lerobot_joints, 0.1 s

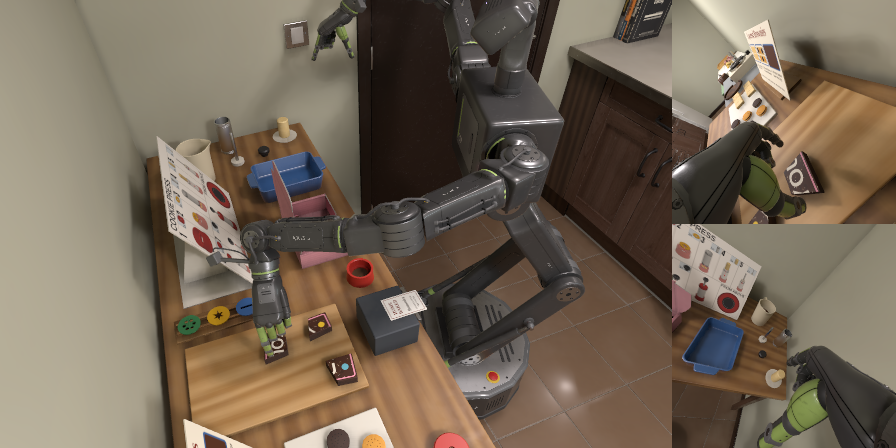R joints 0 116 20 104 107 -67 23, 436 -398 351, 0 0 -100, 100 0 0, 72, tips 15 -12 123, 15 106 124, 6 43 74, -10 40 66, -21 39 60. L joints 93 33 -110 51 69 -94 116, 600 423 82, -1 1 -100, 13 -99 -1, 54, tips 15 0 124, 15 -94 125, 6 -43 74, -10 -41 66, -21 -39 59. Torso joints 434. Base. Camera 413 1000 942, 3 -73 -68, -100 1 -6
{"right_j1.pos": 0.2, "right_j2.pos": 116.0, "right_j3.pos": 20.4, "right_j4.pos": 103.8, "right_j5.pos": 106.8, "right_j6.pos": -67.3, "right_j7.pos": 23.1, "right_grip.pos": 75, "right_thumb_x.pos": 15.1, "right_thumb_y.pos": -12.3, "right_thumb_z.pos": 123.0, "right_index_x.pos": 15.4, "right_index_y.pos": 105.5, "right_index_z.pos": 123.8, "right_middle_x.pos": 5.7, "right_middle_y.pos": 43.5, "right_middle_z.pos": 74.1, "right_ring_x.pos": -9.7, "right_ring_y.pos": 40.3, "right_ring_z.pos": 66.4, "right_little_x.pos": -21.1, "right_little_y.pos": 38.9, "right_little_z.pos": 60.0, "left_j1.pos": 92.5, "left_j2.pos": 33.1, "left_j3.pos": -109.9, "left_j4.pos": 51.0, "left_j5.pos": 69.3, "left_j6.pos": -93.5, "left_j7.pos": 116.3, "left_grip.pos": 56, "left_thumb_x.pos": 14.8, "left_thumb_y.pos": 0.1, "left_thumb_z.pos": 124.1, "left_index_x.pos": 15.3, "left_index_y.pos": -94.3, "left_index_z.pos": 125.2, "left_middle_x.pos": 6.3, "left_middle_y.pos": -43.5, "left_middle_z.pos": 74.3, "left_ring_x.pos": -9.6, "left_ring_y.pos": -40.6, "left_ring_z.pos": 66.1, "left_little_x.pos": -21.0, "left_little_y.pos": -38.7, "left_little_z.pos": 59.4, "t1.pos": 434.2, "forward.pos": 0.0, "left.pos": 0.0, "turn_left.pos": 0.0}

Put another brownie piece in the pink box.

{"right_j1.pos": 0.2, "right_j2.pos": 115.3, "right_j3.pos": 19.7, "right_j4.pos": 104.7, "right_j5.pos": 105.9, "right_j6.pos": -66.7, "right_j7.pos": 23.6, "right_grip.pos": 75, "right_thumb_x.pos": 14.9, "right_thumb_y.pos": -12.0, "right_thumb_z.pos": 123.1, "right_index_x.pos": 15.6, "right_index_y.pos": 105.6, "right_index_z.pos": 124.2, "right_middle_x.pos": 5.7, "right_middle_y.pos": 43.5, "right_middle_z.pos": 74.0, "right_ring_x.pos": -9.8, "right_ring_y.pos": 40.3, "right_ring_z.pos": 66.2, "right_little_x.pos": -20.9, "right_little_y.pos": 39.0, "right_little_z.pos": 60.1, "left_j1.pos": 91.3, "left_j2.pos": 32.6, "left_j3.pos": -111.3, "left_j4.pos": 50.5, "left_j5.pos": 70.1, "left_j6.pos": -91.7, "left_j7.pos": 117.2, "left_grip.pos": 53, "left_thumb_x.pos": 14.8, "left_thumb_y.pos": -3.0, "left_thumb_z.pos": 124.1, "left_index_x.pos": 15.4, "left_index_y.pos": -90.3, "left_index_z.pos": 125.2, "left_middle_x.pos": 6.2, "left_middle_y.pos": -43.5, "left_middle_z.pos": 74.5, "left_ring_x.pos": -9.7, "left_ring_y.pos": -40.6, "left_ring_z.pos": 66.3, "left_little_x.pos": -20.7, "left_little_y.pos": -38.7, "left_little_z.pos": 59.4, "t1.pos": 441.3, "forward.pos": 0.0, "left.pos": 0.0, "turn_left.pos": 0.0}
